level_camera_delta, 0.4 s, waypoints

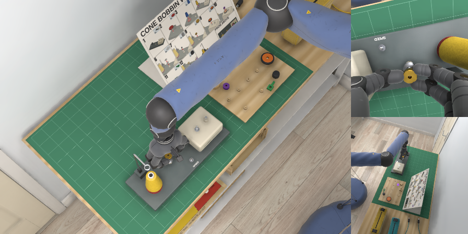R -108 1453 539, -1 100 0, -85 -1 -53, 12, tips 0 -20 159, 15 15 160, -15 13 160. Base. Camera 2366, -5 90 43, 100 6 0

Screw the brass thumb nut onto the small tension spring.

R498498498499584500488t500509495i500495497m500496497 B500500500
